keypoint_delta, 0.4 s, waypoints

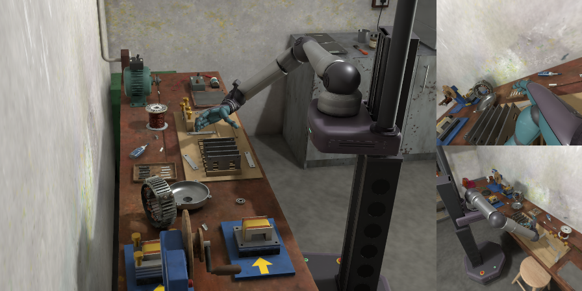R 11 875 1834, 13 29 -95, -98 -10 -17, 96, tips 15 -27 114, 21 121 115, 4 122 116, -12 122 111, -29 118 91. Base. Camera 994, 1 46 89, 100 -2 0

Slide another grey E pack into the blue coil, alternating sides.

R500504494500500499500499499t500501501i500499501m500499500r500499501l500499501 B500500499
